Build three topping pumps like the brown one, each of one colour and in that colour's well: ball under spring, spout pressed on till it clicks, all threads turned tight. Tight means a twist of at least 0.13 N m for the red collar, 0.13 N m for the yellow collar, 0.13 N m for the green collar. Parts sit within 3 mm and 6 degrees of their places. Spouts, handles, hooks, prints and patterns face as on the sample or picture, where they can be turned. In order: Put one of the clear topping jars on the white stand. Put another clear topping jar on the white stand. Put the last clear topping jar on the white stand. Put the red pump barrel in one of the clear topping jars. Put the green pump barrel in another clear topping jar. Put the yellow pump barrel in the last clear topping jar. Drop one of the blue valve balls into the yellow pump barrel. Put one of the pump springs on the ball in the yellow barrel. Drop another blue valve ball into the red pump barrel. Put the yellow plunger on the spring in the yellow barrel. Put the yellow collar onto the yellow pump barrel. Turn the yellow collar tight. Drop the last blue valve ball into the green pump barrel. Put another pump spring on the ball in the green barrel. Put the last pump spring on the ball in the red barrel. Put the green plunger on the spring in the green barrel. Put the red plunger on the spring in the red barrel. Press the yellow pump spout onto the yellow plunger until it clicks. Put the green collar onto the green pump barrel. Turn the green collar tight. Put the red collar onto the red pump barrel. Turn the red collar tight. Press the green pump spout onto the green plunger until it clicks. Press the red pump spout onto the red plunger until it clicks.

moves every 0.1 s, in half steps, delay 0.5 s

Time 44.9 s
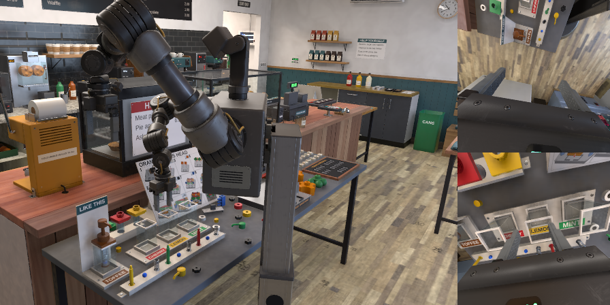C517 R435677618500600500560500580051e430579672 L408577526500600500581500441110e443496472

R399502496e480494456
R417504496501502503500
R443508498
R464512500
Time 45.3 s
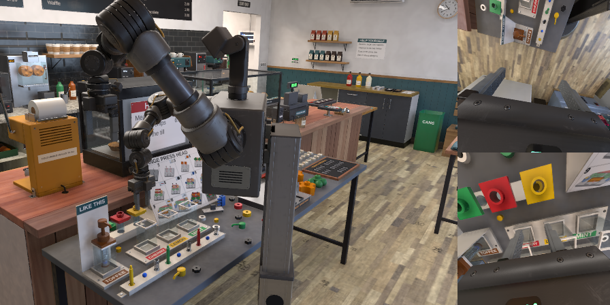C517 R412676618501600500560499580045e428576669 L408577526500600500581500441110e444496472

R484514501500500500500
R493512501
R497508501
R500506500
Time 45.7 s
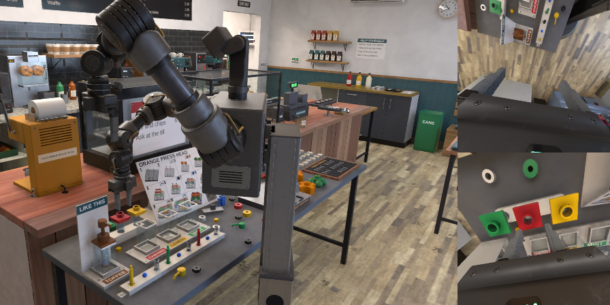C517 R394677617500600500560500580045e424576660 L408577526500600500581500441110e444496472

hold
hold
hold
R502506501
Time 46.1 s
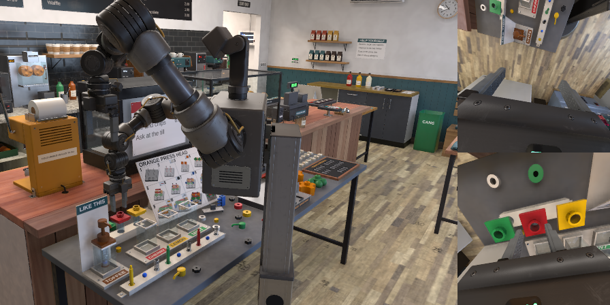C517 R390679617500600500560500580045e423578657 L408577526500600500581500441110e444496472

R504514502
R504524502
R504528502
R503528499
R502520501499502502500
